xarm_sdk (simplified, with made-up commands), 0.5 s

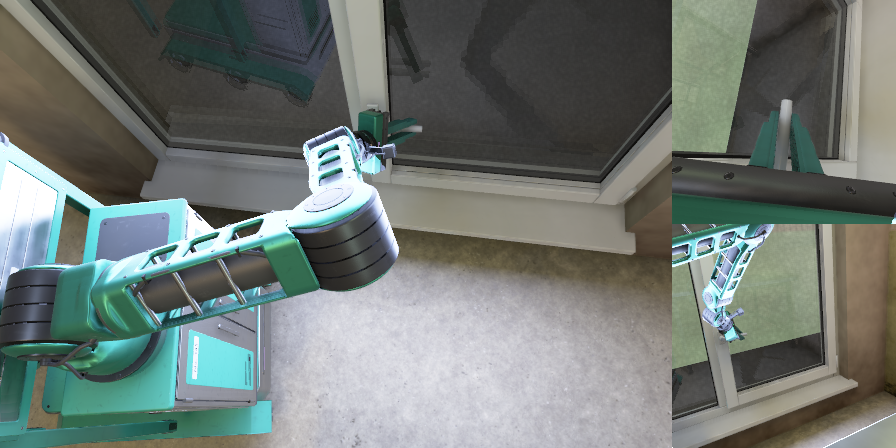R 828 393 623, 63 53 -57, -14 -64 -75, 16. Camera 753 -211 1592, -11 36 -93, 99 -5 -14
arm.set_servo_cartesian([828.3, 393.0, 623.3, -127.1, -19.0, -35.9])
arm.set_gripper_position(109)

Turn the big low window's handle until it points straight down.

arm.set_servo_cartesian([823.6, 396.7, 600.7, -133.1, -3.7, -34.6])
arm.set_gripper_position(3)
